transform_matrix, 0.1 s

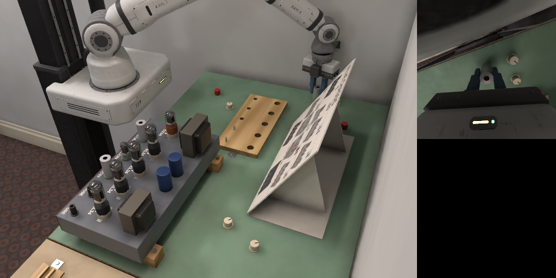R 664 322 37, 0 -1 -100, 96 -27 0, 27. Base. Camera 861 -896 795, -36 69 -62, 90 42 -6
matrix: 0.268 0.963 0.003 0.664 0.963 -0.268 -0.006 0.322 -0.005 0.004 -1.000 0.037; gripper: 0.027
base: 0.000 0.000 0.000

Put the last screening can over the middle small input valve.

matrix: 0.268 0.963 0.003 0.663 0.963 -0.268 -0.006 0.321 -0.005 0.005 -1.000 0.045; gripper: 0.000
